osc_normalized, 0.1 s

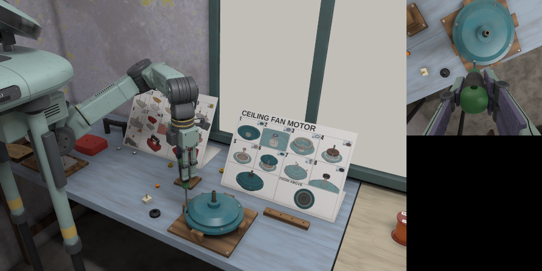R 312 -458 1006, 0 0 -100, -43 -90 0, 31. Base. Camera -385 -944 1569, 76 46 -47, 51 -86 -2

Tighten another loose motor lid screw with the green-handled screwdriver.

[0.001, 0.000, -0.005, 0.012, -0.006, 0.356, 0.63, 0.000, 0.000, 0.000]
